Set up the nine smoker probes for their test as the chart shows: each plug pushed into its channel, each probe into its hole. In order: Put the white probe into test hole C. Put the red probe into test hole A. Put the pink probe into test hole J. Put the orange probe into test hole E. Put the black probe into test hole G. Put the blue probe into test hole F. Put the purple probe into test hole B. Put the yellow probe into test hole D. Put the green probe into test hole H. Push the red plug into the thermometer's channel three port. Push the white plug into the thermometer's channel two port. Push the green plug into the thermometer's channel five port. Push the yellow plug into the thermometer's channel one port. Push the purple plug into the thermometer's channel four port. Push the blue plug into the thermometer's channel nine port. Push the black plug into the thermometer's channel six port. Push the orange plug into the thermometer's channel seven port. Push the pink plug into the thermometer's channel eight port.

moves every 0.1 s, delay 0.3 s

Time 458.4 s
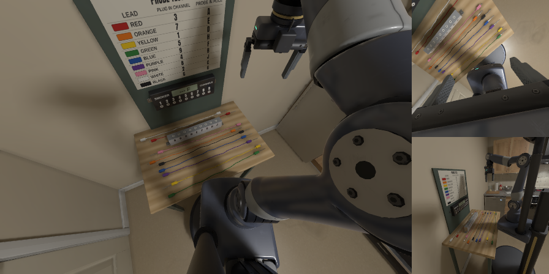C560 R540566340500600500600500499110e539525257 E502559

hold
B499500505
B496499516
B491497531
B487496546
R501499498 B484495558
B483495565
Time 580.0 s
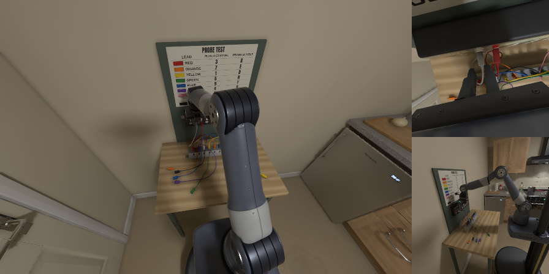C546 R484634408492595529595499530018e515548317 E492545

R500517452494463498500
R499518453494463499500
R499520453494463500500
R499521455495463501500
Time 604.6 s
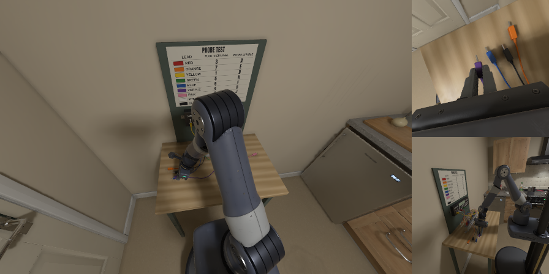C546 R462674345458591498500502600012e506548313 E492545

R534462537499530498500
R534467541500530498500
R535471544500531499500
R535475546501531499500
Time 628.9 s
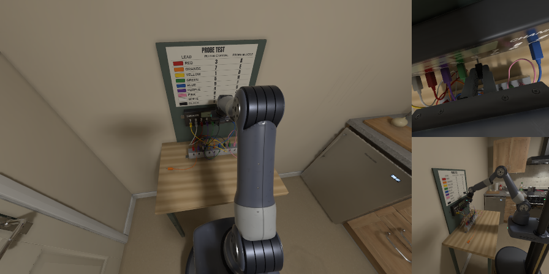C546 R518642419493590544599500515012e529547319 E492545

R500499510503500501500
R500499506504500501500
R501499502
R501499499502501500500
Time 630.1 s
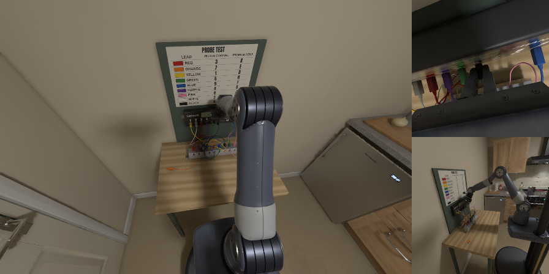C546 R518642421493589545599501515013e529548320 E492545

R495476486500495499500
R480477476499487499500
R464486467498480498510
R455495464498476498500
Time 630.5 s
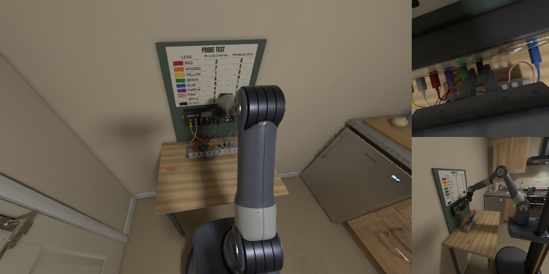C546 R517638419492589545599500517018e529547318 E492545

R452501464498475498500
R452505465498475498500
R452507465499475499500
R452509466499474500500
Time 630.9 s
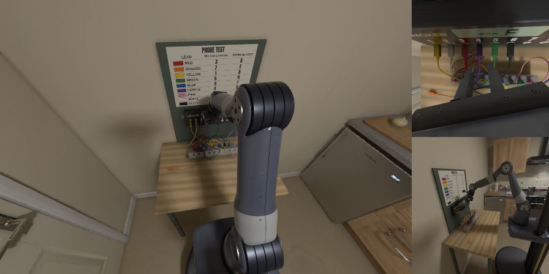C546 R501633406482590539589498546028e526541309 E492545

R452511466499474500500
R452515467498474500500
R453518468499474500500
R455523469499473501500
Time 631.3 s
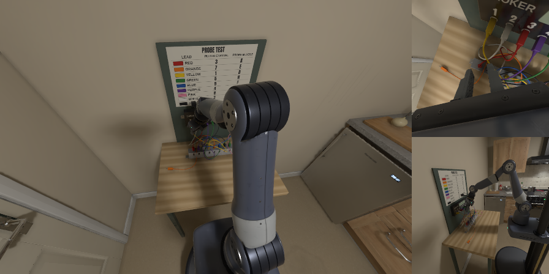C546 R480636391471591528565497576028e521539304 E492545

R458527470499474502500
R463535473499475502500
R468542477499476502500
R474549482499480502500
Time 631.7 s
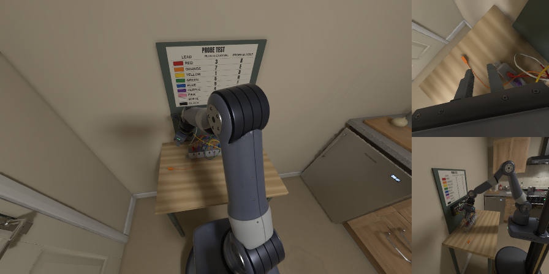C546 R460645377462592514531499595028e514541306 E492545

R482551487499484503500
R490549491500489502500
R496541495500494501500
R499523497500498501500
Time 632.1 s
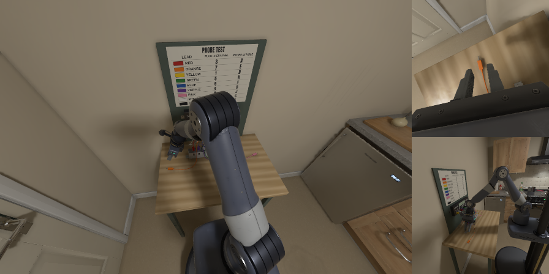C546 R447665367458591499498500600028e504550315 E492545

R501507499
hold
hold
hold
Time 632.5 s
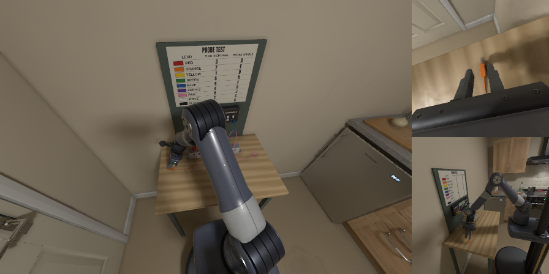C546 R445679365457590495490500600028e498559323 E492545

hold
R501499500
R502499500
R502499500
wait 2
R501511499500507500500
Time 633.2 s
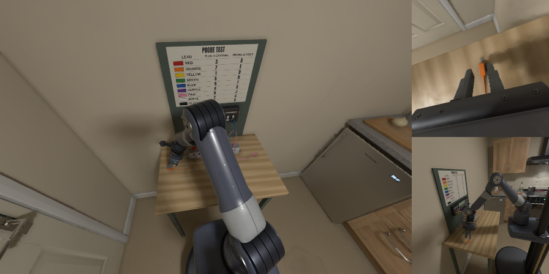C546 R445679366457590495490500600028e498559323 E492545

R501522499500512500500
R501523499500509500500
R501518499
R501511499
R501505500500500500472
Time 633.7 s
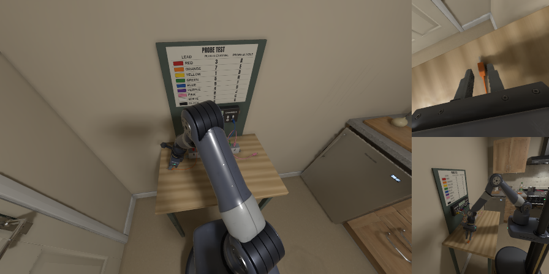C546 R445684366457590499499501600028e497562324 E492545

hold
hold
hold
hold
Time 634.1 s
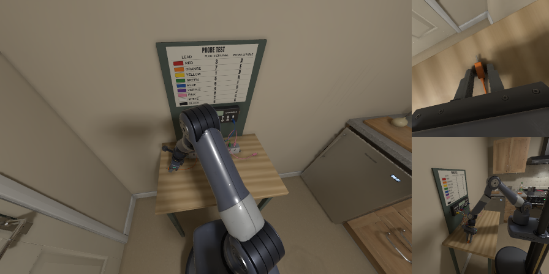C546 R445690366457590501503501600026e495565326 E492545

hold
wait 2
R502483498500501500500
R503465498500503500500
R508450497501507500500
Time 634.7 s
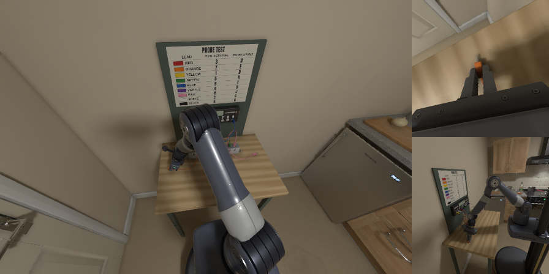C546 R445690366457590501503501600012e495565326 E492545

R514444496501511499500
R523443498500514499500
R531448501500517499500
R539454506500519499500
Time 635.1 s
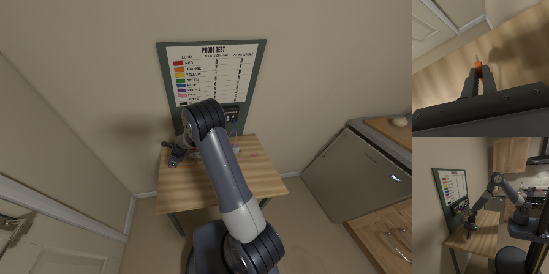C546 R447677365457590503508500600012e500556320 E492545

R545459509500521499500
R550466513500522499500
R552472516500522499500
R553477520500522499500
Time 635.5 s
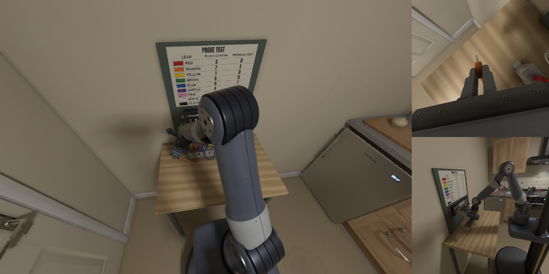C546 R459654366460591514532499595012e512541305 E492545

R555482522500522500500
R555486525500523500500
R555489527500523500500
R553493530500522500500
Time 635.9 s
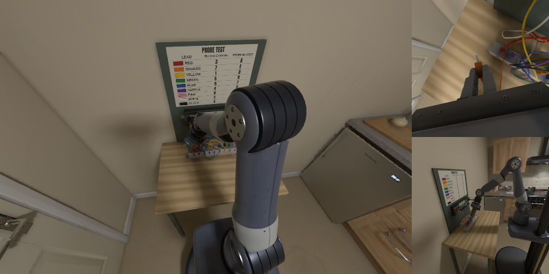C546 R480641373467591526561499579012e523535295 E492545

R552496533501522500500
R550499537501523500500
R547502540501523500500
R539507545501520500500
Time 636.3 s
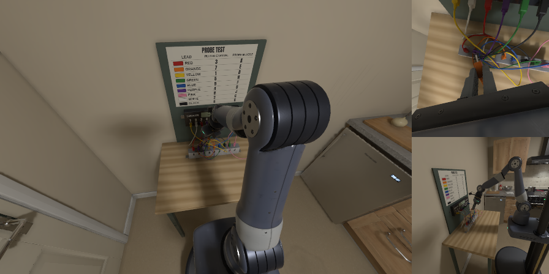C546 R503637385477591535584500554012e529535295 E492545

R530511548501516500500
R517512542501510500500
R506510532501505500500
R500506517501502500500
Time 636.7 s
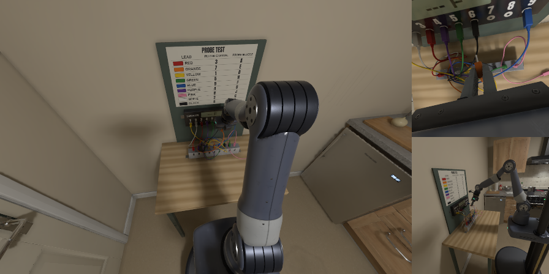C546 R523637402489590542597500525012e532539306 E492545

R499502505
hold
hold
hold
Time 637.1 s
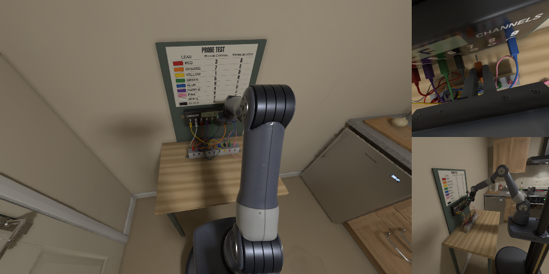C546 R527642415493590543599500515012e533545317 E492545

hold
hold
R500500499
hold
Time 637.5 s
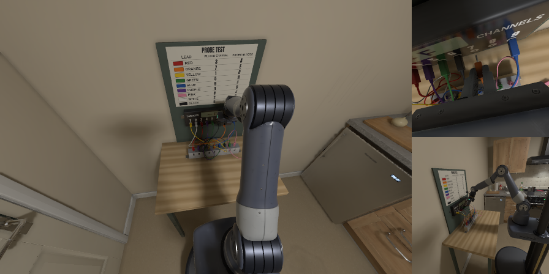C546 R527642416493590543599500515012e533546317 E492545

hold
hold
hold
hold
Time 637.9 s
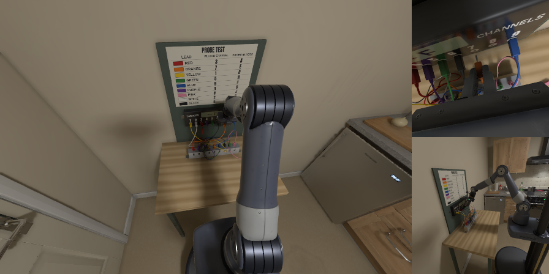C546 R527642416493590543599500515012e532546317 E492545

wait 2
R500499501
R500499503
R500499505
R500499507
